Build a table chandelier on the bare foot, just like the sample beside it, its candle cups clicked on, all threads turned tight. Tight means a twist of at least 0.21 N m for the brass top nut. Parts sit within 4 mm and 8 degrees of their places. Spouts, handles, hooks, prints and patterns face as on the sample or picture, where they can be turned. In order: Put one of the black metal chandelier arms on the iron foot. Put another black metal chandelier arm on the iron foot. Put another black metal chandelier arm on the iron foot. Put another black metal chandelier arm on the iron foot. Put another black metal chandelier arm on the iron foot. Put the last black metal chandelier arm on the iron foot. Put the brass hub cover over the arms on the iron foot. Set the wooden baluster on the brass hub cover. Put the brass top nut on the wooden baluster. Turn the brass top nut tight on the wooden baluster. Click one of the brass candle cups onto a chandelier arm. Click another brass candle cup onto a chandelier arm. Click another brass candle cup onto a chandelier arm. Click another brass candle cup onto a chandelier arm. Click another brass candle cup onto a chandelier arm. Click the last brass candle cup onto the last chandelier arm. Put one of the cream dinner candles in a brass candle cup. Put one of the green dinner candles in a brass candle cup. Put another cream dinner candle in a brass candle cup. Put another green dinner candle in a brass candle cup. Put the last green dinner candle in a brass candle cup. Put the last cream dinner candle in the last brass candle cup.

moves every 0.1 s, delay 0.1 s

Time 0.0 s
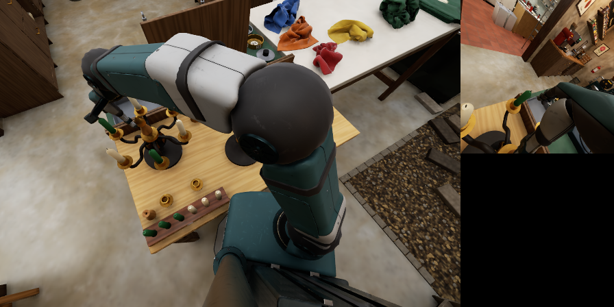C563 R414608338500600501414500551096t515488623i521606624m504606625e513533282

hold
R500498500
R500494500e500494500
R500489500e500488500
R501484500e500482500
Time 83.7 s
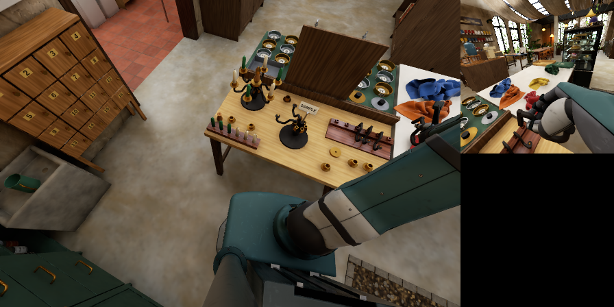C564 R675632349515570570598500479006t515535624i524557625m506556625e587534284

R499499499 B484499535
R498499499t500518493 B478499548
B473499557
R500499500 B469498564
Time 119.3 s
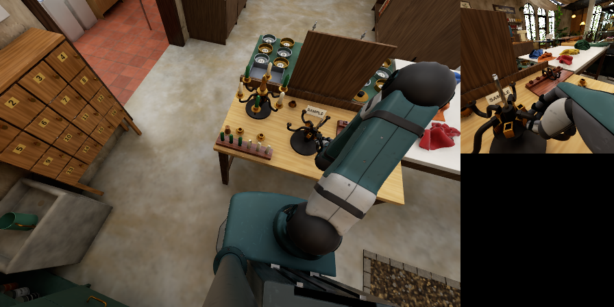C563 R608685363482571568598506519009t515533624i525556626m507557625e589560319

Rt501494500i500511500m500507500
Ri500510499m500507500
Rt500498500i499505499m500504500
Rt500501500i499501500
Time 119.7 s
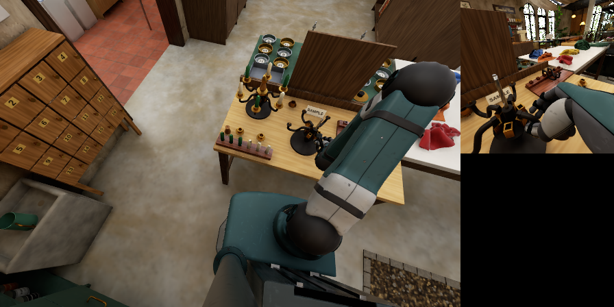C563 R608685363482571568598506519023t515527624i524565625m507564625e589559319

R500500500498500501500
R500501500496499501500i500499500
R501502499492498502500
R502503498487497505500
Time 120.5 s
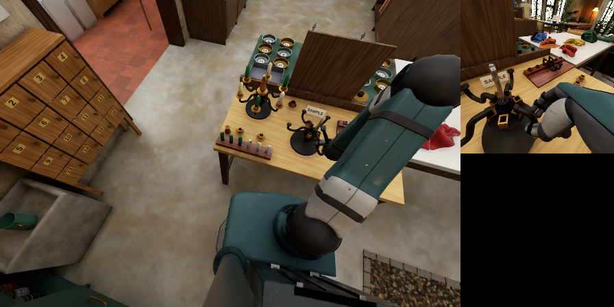C563 R609688361469586540595524522021t515529624i524565625m507565625e586552313

R505507496478492511500
R504508496478492512500
R504508495480492512500
R504508495483493511500
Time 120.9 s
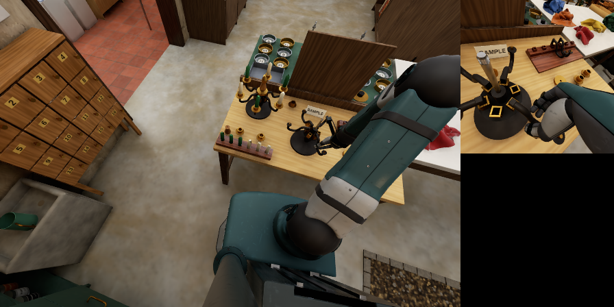C563 R610692358452587506586546521021t515529624i524565625m507565625e589554314

R503506497487495509500
R501504498491496506500
R500502498495498504500
R500501499
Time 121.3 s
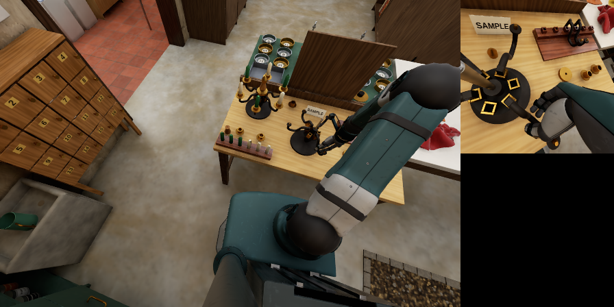C563 R610694356442580488578560518021t515529624i524565625m507565625e591559317

hold
R500500500
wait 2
Rt500505500i500496500m500495500
hold
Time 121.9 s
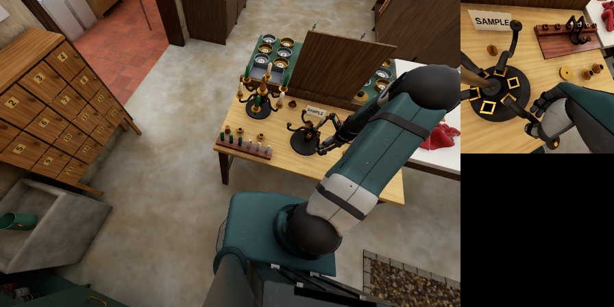C563 R610694356441580487578560517019t515530624i524564625m507564625e591559317

Ri500496500m500495500
Rt500504500i500495500m500495500
Rt500504500m500495500
Rt500502500i500495500m500499500
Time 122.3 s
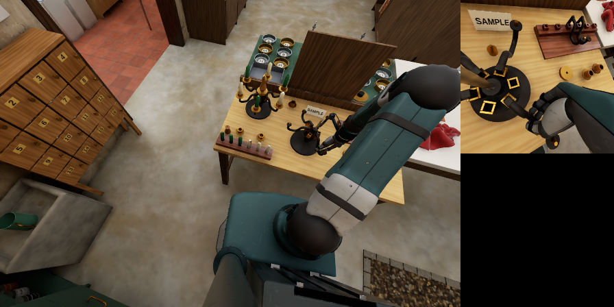C563 R610694356441580487578560517009t516534625i524558625m507558626e591559317

Rt500499500i500495500
Rt500505499i500499500m499497499
Rt501513496i499496498m499493497
Rt502520493i498493497m499491496
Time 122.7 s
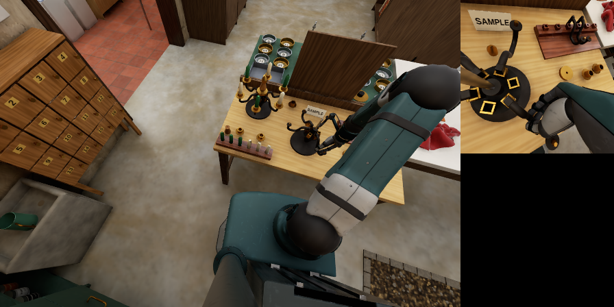C563 R610694356441580487578560517007t515535625i524556626m506557626e591559317

Rt502521492i498491496m499490495
hold
Rm500489495
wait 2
R500495500
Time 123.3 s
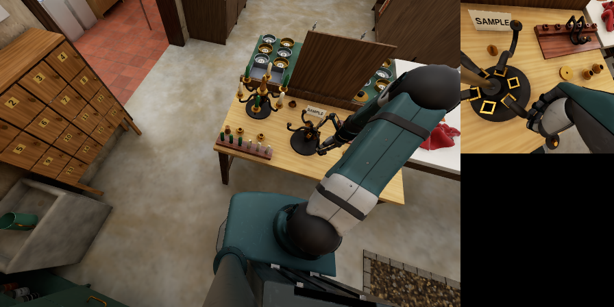C563 R610694356441580487578560517006t515536624i524556625m507557625e591559317

R500489500
R500482501500498500500
R501477501500496500500
R506475501500489500500
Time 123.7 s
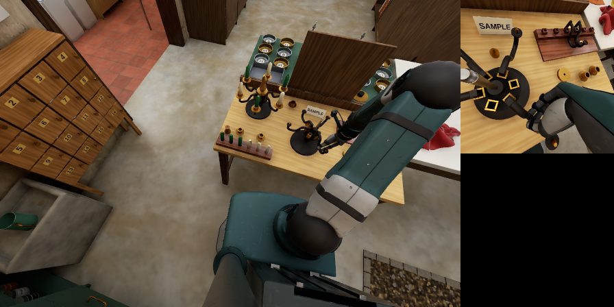C563 R611687356442580485578560520005t516536624i524556625m507556625e589555314

R513476502500481500500
R524481503500477500500
R532489505500475500500
R529494513499473500500
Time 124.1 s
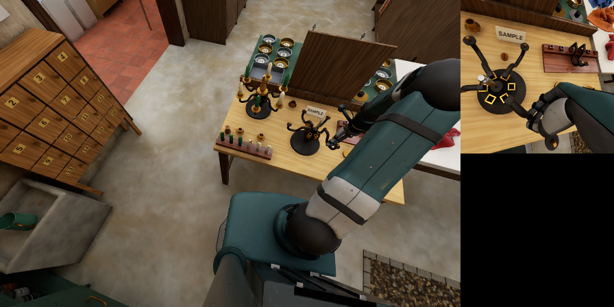C563 R620679357450580467567560544005t516536624i524556625m507556625e591554312

R521497523499473500500
R510500530500471500500
R502504532500469500500
R498512526500472500500
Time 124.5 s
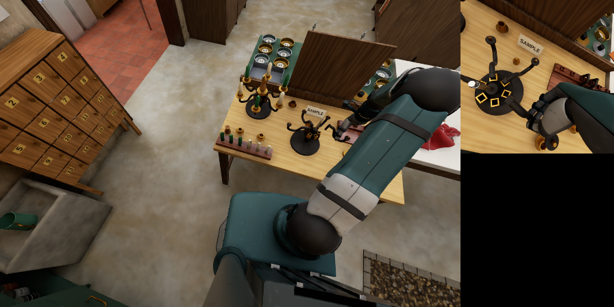C563 R627678368468580448541561568005t516536624i524556625m507556625e593563319

R498518516500477500500
R499516507500485500500
R500511502501492500500
R500506500
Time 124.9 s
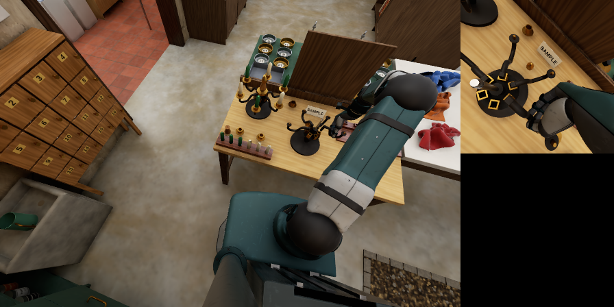C564 R626685372481579442524561576005t516536624i524556625m507556625e593569323

hold
R500500500500500500500
hold
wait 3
R499503500501499499500
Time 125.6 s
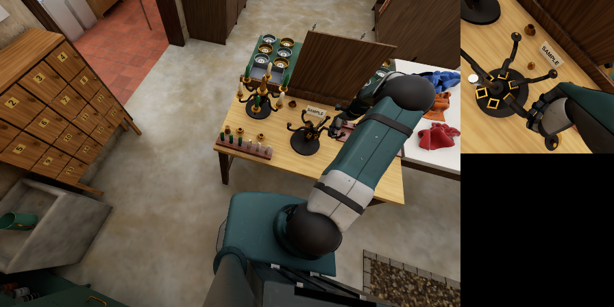C563 R627686372483580442523560576005t516536624i524556625m507556625e593570323

R499506500502498499500
R500507500
R500507500
hold
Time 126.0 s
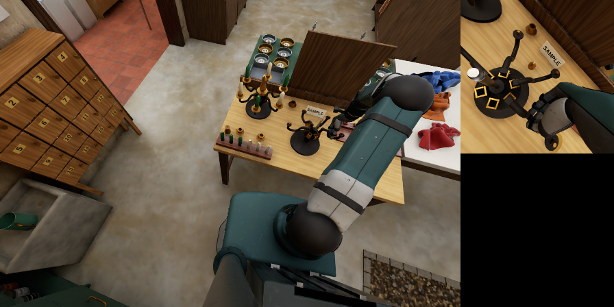C563 R626688372485581443522559578005t516536624i524556625m507556625e593571324

R500501500
R500500500
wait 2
R500504500
R500509500
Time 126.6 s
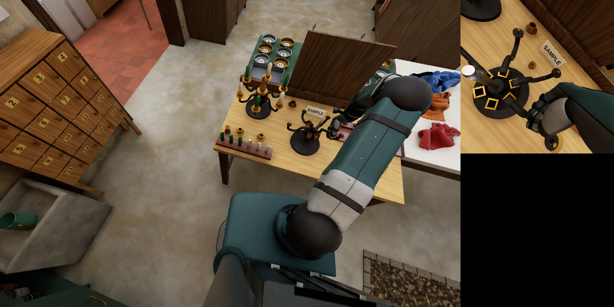C563 R626689372485581443522559578005t516536624i524556625m507556625e594572324

R500511500
R500510500
R500507500
hold
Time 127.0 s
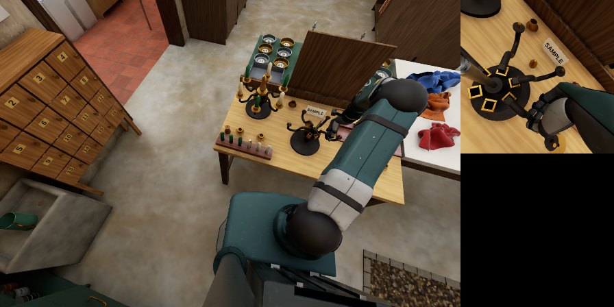C563 R626694372484581443522559578005t516536624i524556625m507556625e594575325

hold
Rt501515495i498494498m498492497
R500501499t500505499i499498499m499497499
Rt500499500i500501500m500501500
R501500500t500497500i501503500m501503500
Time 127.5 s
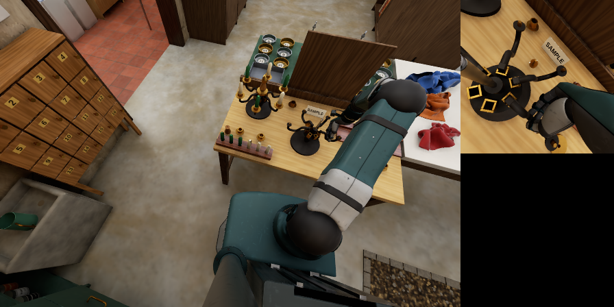C563 R626694372485581443522559578008t516534625i524557625m507557626e594575325

R501495500t500496500i500505500m501505500
R500488500t500492499i500509500m500510499
R502476501503505498500t500494499m499507499
R506468503505511497500t499497500i500504500m499504500
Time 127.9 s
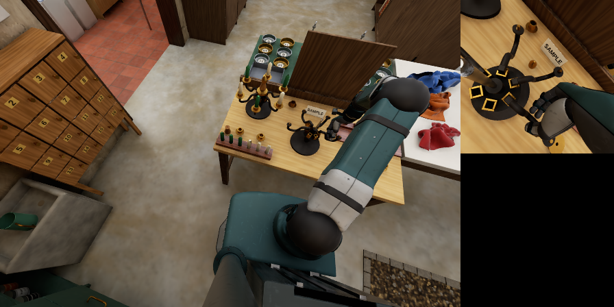C564 R627688372484582445525557578023t516527624i524565625m507566625e593570323

R515469511508517496500
R524476519510520495500
R532486525511522495500
R536494528512523496500
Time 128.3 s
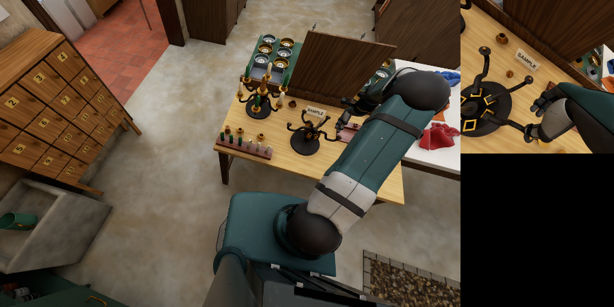C563 R636678381476590463551544574024t515527625i524566625m507566625e594566320

R538501528513524496500
R539505527514524496500
R540507522515523497500
R542507517515523497500
